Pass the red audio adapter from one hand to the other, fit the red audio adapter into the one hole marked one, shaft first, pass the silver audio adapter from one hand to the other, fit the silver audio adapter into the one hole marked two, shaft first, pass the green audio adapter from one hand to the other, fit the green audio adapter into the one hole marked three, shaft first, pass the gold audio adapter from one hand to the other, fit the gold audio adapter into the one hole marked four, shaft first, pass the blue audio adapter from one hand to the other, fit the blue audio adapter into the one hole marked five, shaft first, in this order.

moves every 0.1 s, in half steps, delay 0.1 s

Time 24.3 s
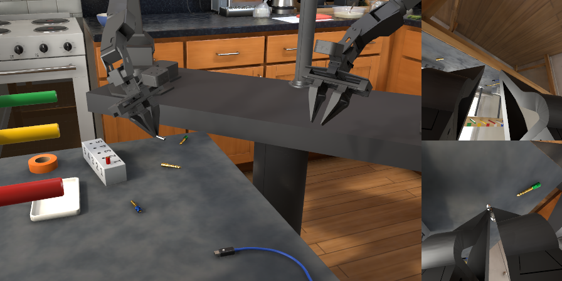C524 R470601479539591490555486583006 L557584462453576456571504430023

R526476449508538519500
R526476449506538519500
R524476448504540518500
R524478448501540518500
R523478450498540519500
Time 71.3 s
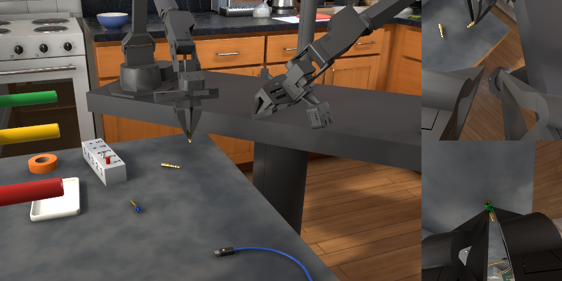C524 R489602480506596472595503530008 L527586471451577541565500576023

R516484449490458490500
R514484448488458489500
R514484451486458489500
R514484451483458490500
R512484451482460491500
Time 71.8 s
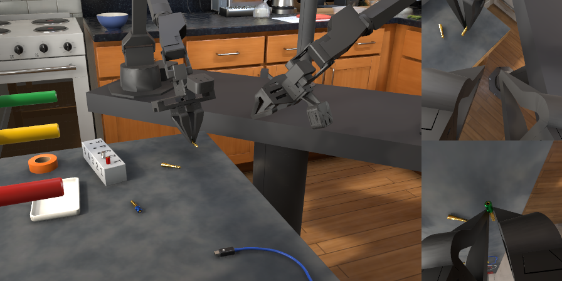C524 R491603474520595474580500560008 L527586471451577541565500576023

R512488454482464491500
R508504466488476493500
R505518476492486494500
R502522484
R504518485
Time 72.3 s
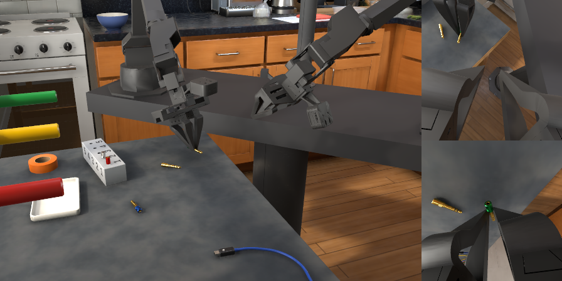C524 R493606469529592474563502577008 L527586471451577541565500576023

hold
R500498490
hold
hold
hold
